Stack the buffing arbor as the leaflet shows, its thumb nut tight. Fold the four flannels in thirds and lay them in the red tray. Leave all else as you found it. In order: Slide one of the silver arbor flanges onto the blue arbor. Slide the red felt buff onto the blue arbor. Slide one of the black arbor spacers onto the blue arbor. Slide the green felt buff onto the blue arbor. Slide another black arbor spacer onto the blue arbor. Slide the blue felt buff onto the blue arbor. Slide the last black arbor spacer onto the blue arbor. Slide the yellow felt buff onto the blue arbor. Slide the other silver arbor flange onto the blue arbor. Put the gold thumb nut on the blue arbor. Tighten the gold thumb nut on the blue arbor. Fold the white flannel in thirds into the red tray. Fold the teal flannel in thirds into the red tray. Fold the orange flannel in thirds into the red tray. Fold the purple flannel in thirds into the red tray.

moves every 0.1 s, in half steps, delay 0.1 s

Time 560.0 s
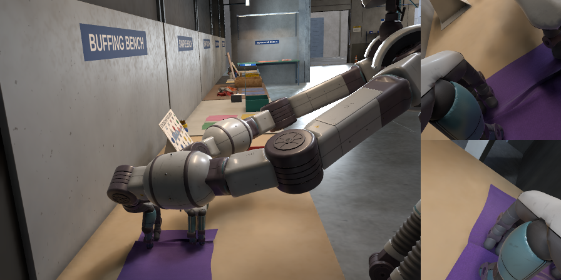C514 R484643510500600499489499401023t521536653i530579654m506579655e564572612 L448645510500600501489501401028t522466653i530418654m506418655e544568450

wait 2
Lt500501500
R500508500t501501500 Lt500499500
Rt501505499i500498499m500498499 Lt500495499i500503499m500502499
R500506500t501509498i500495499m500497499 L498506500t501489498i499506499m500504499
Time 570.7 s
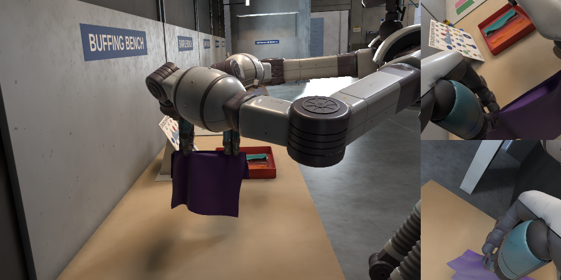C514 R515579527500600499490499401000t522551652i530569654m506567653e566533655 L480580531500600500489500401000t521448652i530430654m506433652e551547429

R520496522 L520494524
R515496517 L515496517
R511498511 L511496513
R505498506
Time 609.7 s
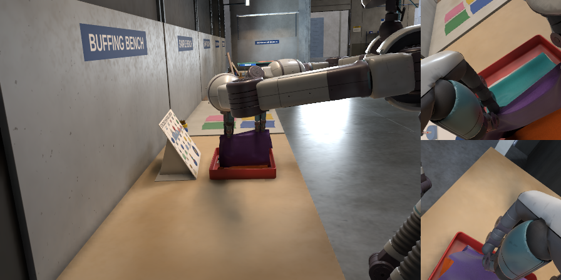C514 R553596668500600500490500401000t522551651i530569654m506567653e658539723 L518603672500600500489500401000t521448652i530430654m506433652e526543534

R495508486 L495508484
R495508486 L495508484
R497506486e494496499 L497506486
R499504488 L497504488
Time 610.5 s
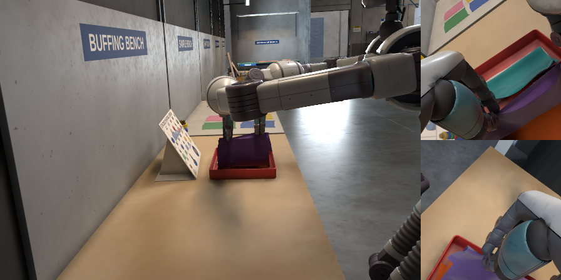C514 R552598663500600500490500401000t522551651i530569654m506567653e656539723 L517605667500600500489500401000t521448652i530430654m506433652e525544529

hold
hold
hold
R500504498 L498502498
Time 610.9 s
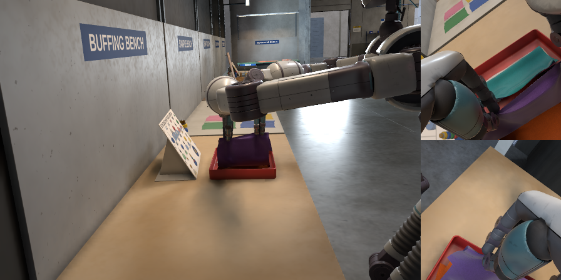C514 R552598663500600500490500401000t522551651i530569654m506567653e656539723 L517605667500600500489500401000t521448652i530430654m506433652e525544529

R498506496 L498506496
R499510492 L499510492
R499512490 L497512490
R499516488 L497514488e497500488
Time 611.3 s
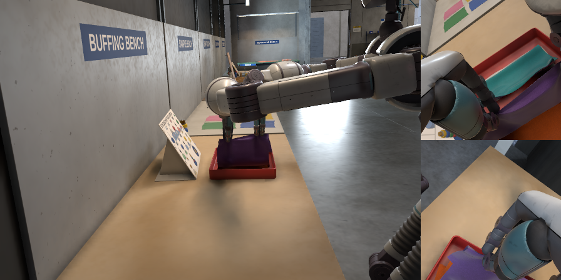C514 R552599662500600500490500401000t522551651i530569654m506567653e656539722 L517607666500600500489500401000t521448652i530430654m506433652e525545528

R497518488 L497516486
R497518486 L497516486
R497518486 L495516486
R497518486 L495516486
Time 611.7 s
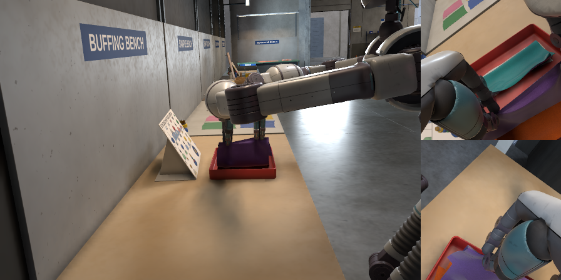C514 R551603659500600500489500401000t522551651i530569654m506567653e654542722 L516610663500600500489500401000t521448652i530430654m506433652e525546525

R497518486 L497518486
R497518484 L497518486
R499518486 L497518486
R499518486 L497518486
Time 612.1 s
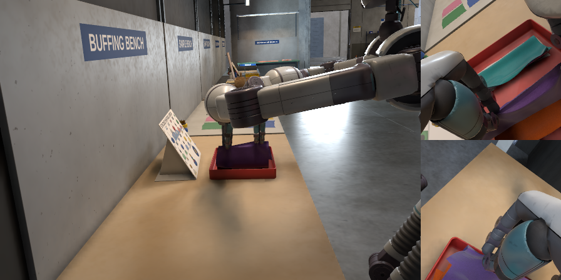C514 R551607656500600500490500401000t522551651i530569654m506567653e652543721 L516614660500600500489500401000t521448652i530430654m506433652e525548522

R497518486 L497518486
R497518486e492502497 L495516486
R497518486e496500500 L495516486
R497518486 L497518486
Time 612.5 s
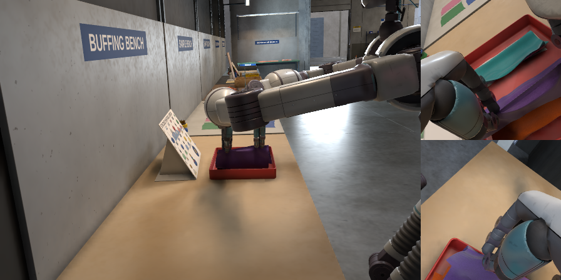C514 R550611653500600500489500401000t522551651i530569654m506567653e651544721 L515617657500600500489500401000t521448652i530430654m506433652e525550520

R499520486 L499522484
R497516486 L495516486
R497516486 L495514486
R497518486 L497516488
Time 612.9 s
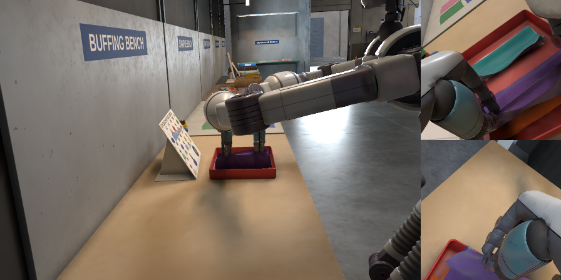C514 R549615650500600500489500401000t522551651i530569654m506567653e649546720 L514621654500600500489500401000t521448652i530430654m506433652e525552517

R499514490 L499512490
R499510492 L499510492
R499506494 L499506494e498496496
hold
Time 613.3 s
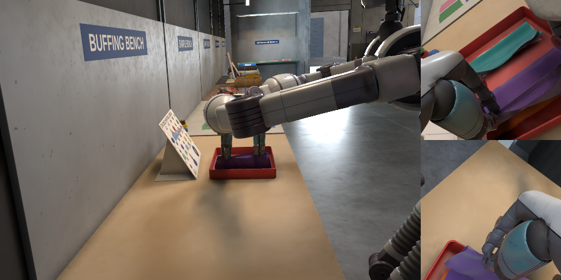C514 R549617648500600500489500401000t522551651i530569654m506567653e648547720 L514623652500600500489500401000t521448652i530430654m506433652e525553516

R500502500
L500500500
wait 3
R500500502 L500500504
R501500506 L499502506
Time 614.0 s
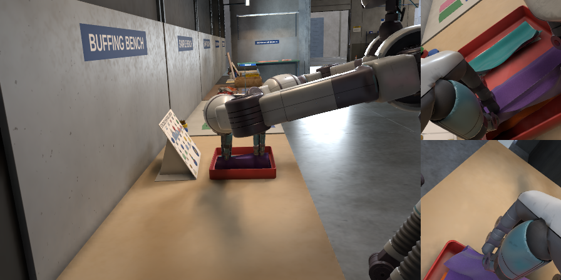C514 R549617648500600500489500401000t522551651i530569654m506567653e648547720 L514623652500600500489500401000t521448652i530430654m506433652e525553515

R501502512 L501502510
R503504516 L501502514
R502504520 L502502520
R502506522 L502504520
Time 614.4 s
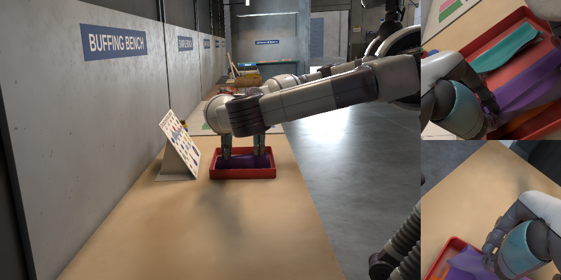C514 R549618651500600500489500401000t522551651i530569654m506567653e649547720 L514624654500600500489500401000t521448652i530430654m506433652e525553517

R502506524 L500506520
R502508524 L500506520
R502506522 L502504522
R502508522 L500504520
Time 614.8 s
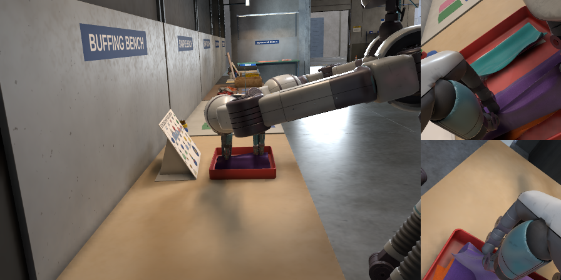C514 R550619656500600500489500401000t522551651i530569654m506567653e651548720 L515625659500600500489500401000t521448652i530430654m506433652e526554523

R502508522 L500506520
R502510522e506494503 L502506520
R500508522 L502506520
R500508520 L500506520
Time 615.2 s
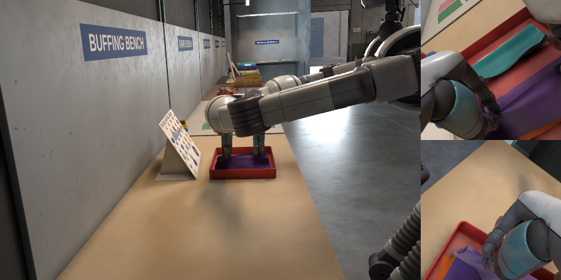C514 R550621660500600500489500401000t522551651i530569654m506567653e652548721 L515626663500600500489500401000t521448652i530430654m506433652e527555526

R502510520 L500508520e504498522
R502512520 L502508518
L501504512
R502504504
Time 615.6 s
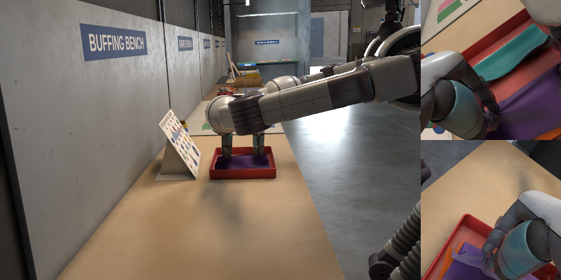C514 R550623665500600500489500401000t522551651i530569654m506567653e653547721 L515627667500600500489500401000t521448652i530430654m506433652e528555531

hold
hold
hold
hold
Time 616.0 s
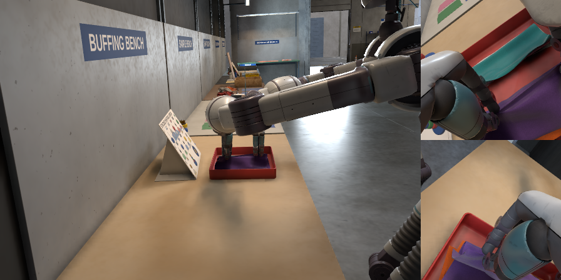C514 R550623665500600500489500401000t522551651i530569654m506567653e653548721 L515627667500600500489500401000t521448652i530430654m506433652e528555531

hold
R499504508 L499504508
R501510514 L501508514
R502514520 L502512518
R502516520 L500510518
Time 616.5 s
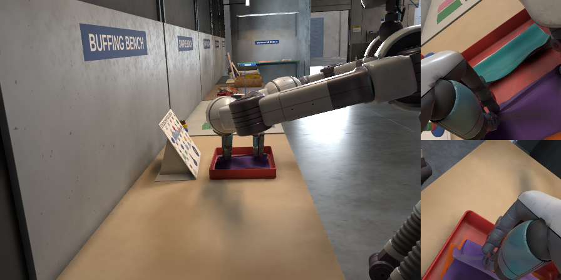C514 R550625666500600500489500401000t522551651i530569654m506567653e653548721 L516628669500600500489500401000t521448652i530430654m506433652e529556533

R502516518 L498510518
R503516516 L500510518
R501516516 L500514518
R501518516 L501514516
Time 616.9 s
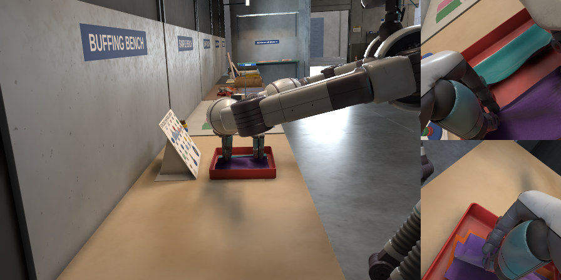C514 R551628671500600500489500401000t522551651i530569654m506567653e654549721 L516631673500600500489500401000t521448652i530430654m506433652e531558538

R503518516 L503514516
R503518516 L503514516
R503518514 L503514516
R503520512 L501516514
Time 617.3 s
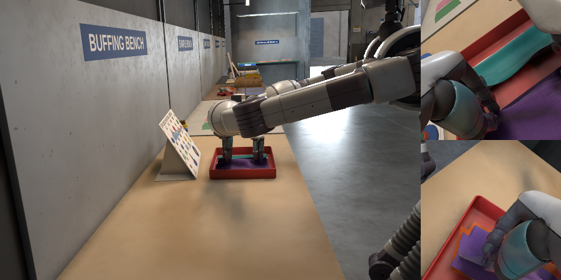C514 R551632674500600500489500401000t522551651i530569654m506567653e655550721 L516634676500600500489500401000t521448652i530430654m506433652e532560542

R501518510 L501514512
R501514510 L499512510
R499510508 L499508508
R499508506e498496500 L501506506
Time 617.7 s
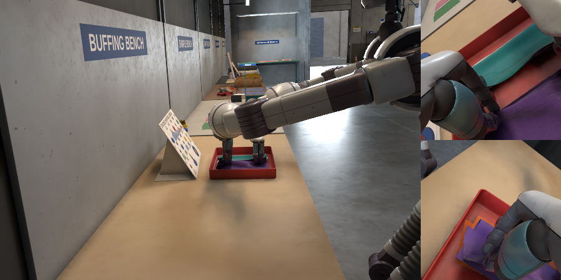C514 R551635676500600500489500401000t522551651i530569654m506567653e655551720 L516636679500600500489500401000t521448652i530430654m506433652e534561544

hold
L500502500
hold
hold
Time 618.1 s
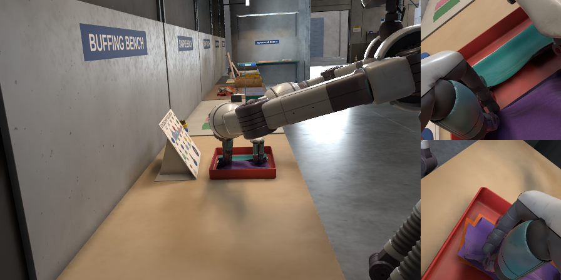C514 R551636676500600500489500401000t522551651i530569654m506567653e654551720 L516637679500600500489500401000t521448652i530430654m506433652e534562545

hold
R502502500
R502504500t501508497i500493497m501500500 L500502500t501492497i500507497m501500500
R502502502t500497500i500501499m500505501 L502502502t501503500i500500499m500495501
R500500504t500494502i500503501m500505502 L502500504t500507501i500499500m500496502
R501498510t500489502i500507501m500508502 L501498508t500512502i500495501m499493502
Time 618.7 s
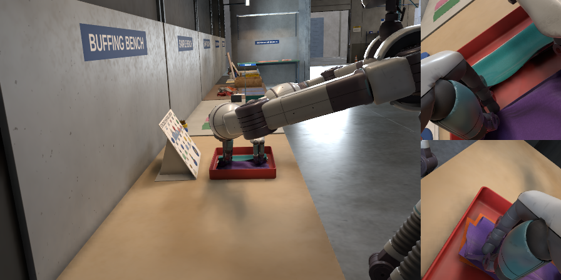C514 R551636677500600500489500401000t522550651i530569653m506570653e655551720 L516637679500600500489500401000t521450652i530430654m506430653e534562545

R501498512t500492502i500505501m500503501 L501498512t500508502i500496501m500497501
R503498516t500493500i500505500m500505500 L503498516t500507501i500494501m500495501e504492518
R503496516t500499500i500501500m500501500 L503496516t500501500i500499500m500499500
R500492518t500497500i500503500m500503500 L501490516t500504500i500496500m500496500
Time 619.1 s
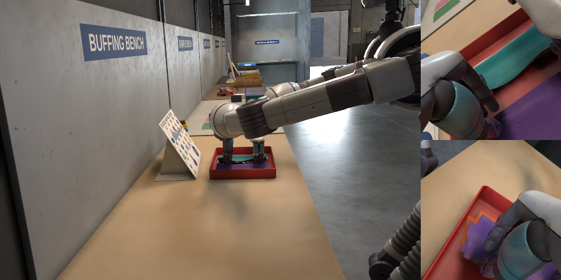C514 R552636679500600500489500401015t521540653i530576654m506576654e656551721 L517637682500600500489500401015t521460654i530424655m506425655e535561548

R501486514t500499500i500501500m500501500 L501486514t500500499i500500499m500499500
R501478512t500495500i500505500m500504500 L501478514t500504500i500497500m500496500
R501470510t500493500i500507500m500507500 L501470510t500506500i500494500m500494500
R500460504t500493500i500507500m500507500 L500458504t500507500i500493500m500493499
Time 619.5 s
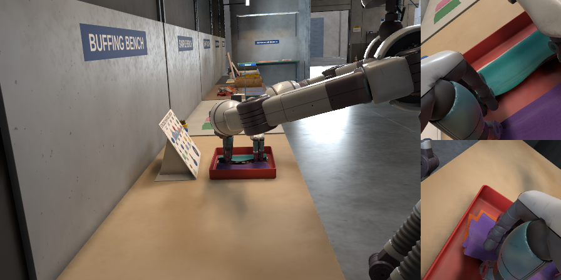C514 R552633682500600500489500401019t521538653i530578654m506578655e656550721 L517634685500600500489500401018t521461653i530423654m506422655e536560551

R500450498 L498450498t500505500i500495500m500495500
R499444490e504478504 L499444490e483466483
R498442482e502476504 L500442482e480464474
R496446472 L498444472e479468466
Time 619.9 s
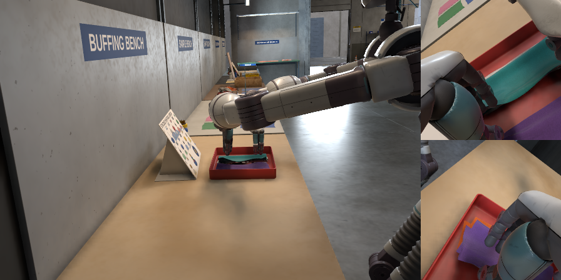C514 R552623682500600500489500401033t521532653i530585654m506585655e658546722 L517625684500600500489500401032t521468653i530416654m506415654e534555549

R495454465 L497456466e479476460
R495466465 L495466463
R495476467 L495476465
R498488480 L496486480
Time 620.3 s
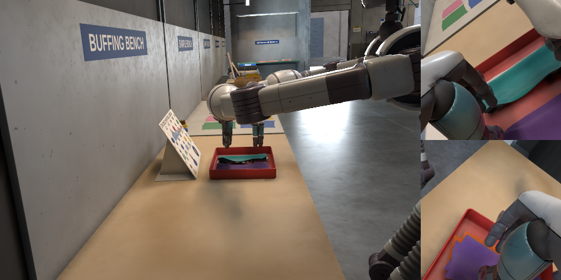C514 R551613675500600500489500401033t521532653i530585654m506585655e657543722 L516614677500600500489500401032t521468653i530416654m506415655e529548539

R499494492
hold
L502500502
hold
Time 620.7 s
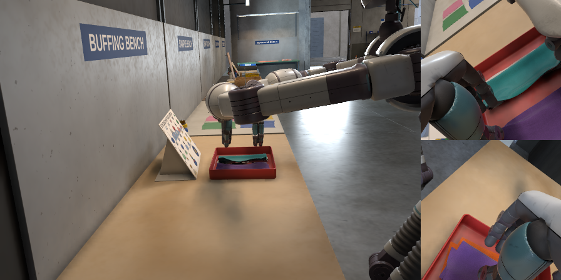C514 R551612673500600500489500401033t521532653i530585654m506585655e657543722 L516613675500600500489500401032t521468653i530416654m506415655e528548538

hold
R503494492t500498500i500502500m500502500 L501492488t500502500i500498500m500498500
R503486484t500499500i500501500m500501500 L502482478m500499500
R504472472t500496500i500504500m500504500 L501468462t500505500i500495500m500496500
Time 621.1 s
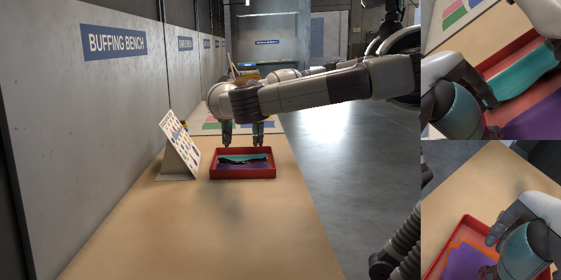C514 R551612672500600500489500401034t521531653i530585654m506585655e657543722 L516613675500600500489500401033t521469653i530415654m506415655e528548538

R507464462t500498500i500501500m500501500 L504458448t500502500i500499500m500499500
R510458453t500495500i500504500m500504500 L506450434t500504500i500496500m500496500e480468430
R512456449t500499500i500501500m500501500 L508448424t500501500i500499500m500499500e481464422
R515456445t500496500i500504500m500504500 L511452419t500505500i500496500m500495500e485470416
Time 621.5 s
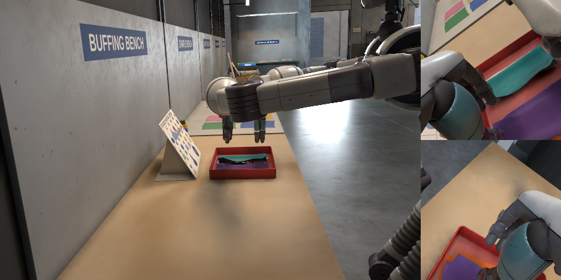C514 R553605665500600500489500401040t521528653i530588655m506588655e657542722 L517604665499600500489500401040t521472653i530412654m506412655e525543527

R517458441t500499500i500501500m500501500 L513460415t501501500i500499500m500499500e489478413
R519462439t500495500i500504500m500504500 L514468411t501504500i500496500m500496500e493482411
R521468438498500500500t501499500i500501500m500501500 L516476409t500501500i500499500m500499500e496486409
R525474438t501496500i500504500m500504500 L518478407t500505500i500496500m500496500e500486408
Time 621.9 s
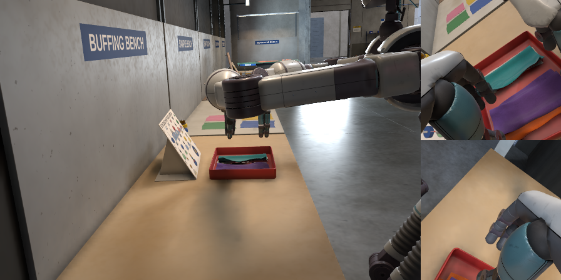C514 R557595652500600501489501401048t521524653i530592655m506592655e657539723 L520595645499600501489500401048t522476653i530408654m506408655e522537503

R528478436t500499500i500501500m500501500 L518482407t500502500i500499500m500499500e504490408
R528476436t500496500i500504500m500504500 L518480407t500504500i500496500m500496500e508488408
R528480436t500499500i500501500m500501500 L520484407t500501500i500499500m500499500e512490409
R528480436t500496500i500504500m500504500 L520484405t500504500i500496500m500496500e516490409
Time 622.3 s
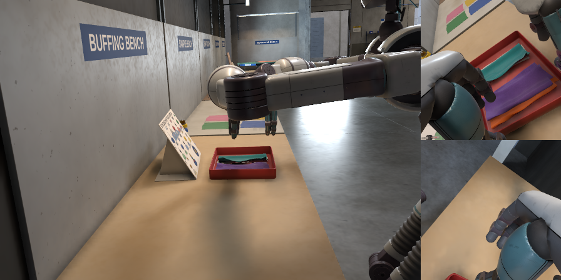C514 R562591638500600500489500401054t521521653i530595655m506595655e656538723 L523591626499600501489501401055t521479653i530405655m506404655e523535484

R528480434t500499500i500501500m500501500 L518482407t500501500i500499500m500499500e520490409
R529482436t500495500i500504500m500504500 L518484407t500504500i500496500m500496500e524490410
R527480438t500499500i500501500m500501500 L518482409t500501500i500499500m500499500e528490412
R525482442t500496500i500504500m500504500 L517484415t500504500i500496500m500496500e529492420
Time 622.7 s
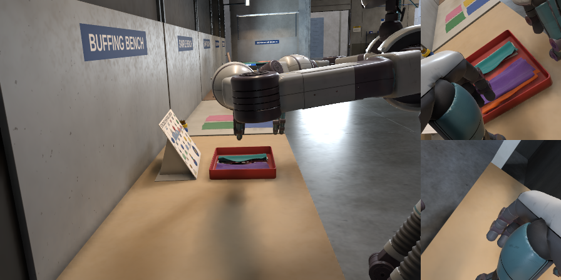C514 R568587627500600500489500401058t521519653i530597655m506598655e654537722 L527588609499600501489500401059t521481653i530402655m506402655e527533470

R522486450t500493500i500506500m500506500 L514488427t500507500i500493500m500494500e526494432
R517490461t500490500i500509500m500509500 L511492445t500510500i500490500m500491500e520496450
R510492475t500489500i500510500m500510500 L505494464t500511500i500489500m500489500e515496465
R505494488t500489500i500511500m500511500 L504494482t500511500i500490500m500489500
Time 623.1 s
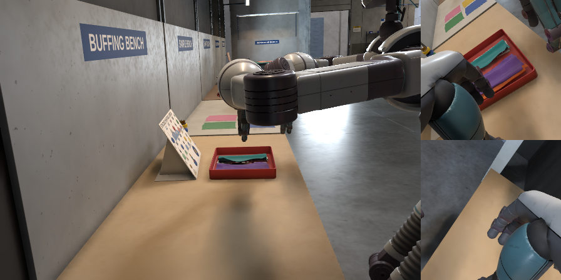C514 R573584615500600500489500401076t521510653i530606655m506606655e649537722 L530585592499600501489500401077t521490653i530393655m505393655e533532453

Rt500489500i500511500m500511500 Lt500511500i500490500m500489500
Rt500489500i500511500m500511500 Lt500511500i500490500m500489500
Rt500489500m500511500 Lt500511499i499491500m500489499
Rt501490499i500510499m500511500 Lt501510499i500491500m500489500
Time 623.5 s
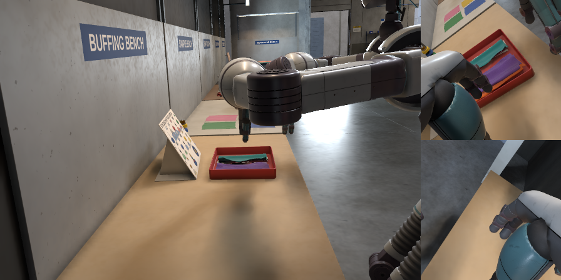C514 R573583614500600500489500401105t521496653i530621655m505620655e649537722 L530584591500600500489500401106t521505653i530379655m505379655e533532453

Rt501493499i500508499 Lt501507499i500493499
Rm500504499
hold
hold
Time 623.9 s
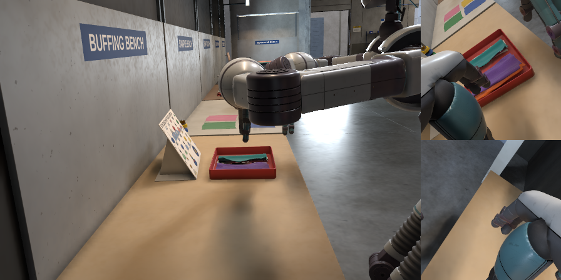C514 R573583614500600500489500401119t522487652i530629654m505629655e649537721 L530584591500600500489500401119t522514652i530370654m505370655e533532453

hold
hold
hold
hold
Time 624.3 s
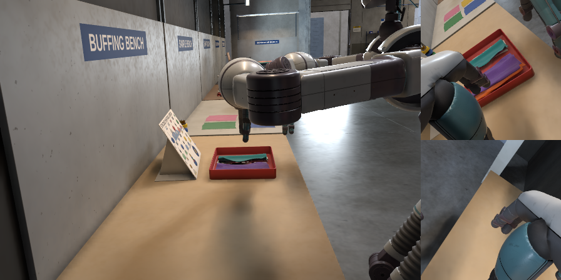C514 R573583614500600500489500401119t522487652i530629654m505630654e649537721 L530584591500600500489500401119t522514652i530370654m505370655e533532453

hold
hold
hold
hold
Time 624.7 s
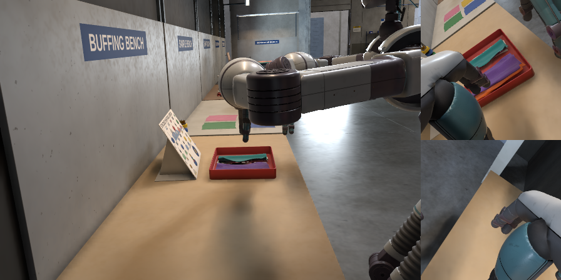C514 R573583614500600500489500401119t522487652i530629654m505630654e649537721 L530584591500600500489500401119t522514652i530370654m505370655e533532453

done
